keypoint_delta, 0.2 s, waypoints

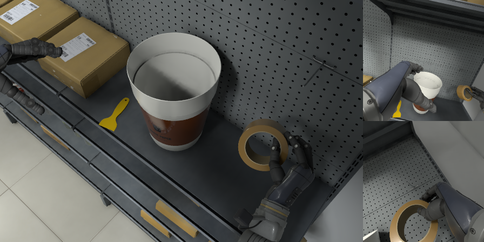R 219 666 414, -7 -3 100, 81 -58 4, 11, tips 15 33 125, 21 59 126, 4 59 125, -13 54 122, -28 53 109. L -253 507 450, 85 52 2, -20 36 -91, 96, tips 15 12 123, 21 -106 124, 4 -106 125, -13 -107 122, -28 -104 102. Camera 972, 0 82 57, 100 0 0

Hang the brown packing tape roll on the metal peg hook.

R495483494523463500503474494t502525491i499485494m500495498r501495498l500500500 L500500500500500500500500500
